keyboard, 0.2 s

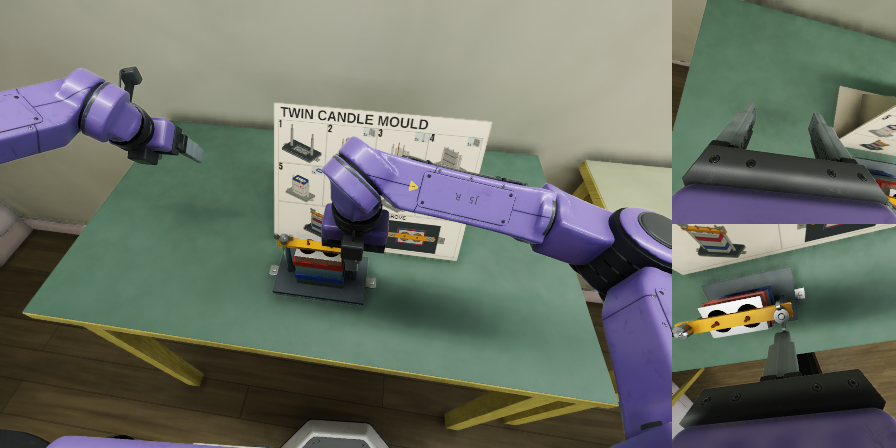R 28 495 287, -1 100 0, 99 1 -14, 0. L -316 439 502, 6 85 52, 99 0 -12, 74. Base. Camera 1493, 0 80 60, 100 0 0

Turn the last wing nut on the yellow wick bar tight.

R> a6 w3
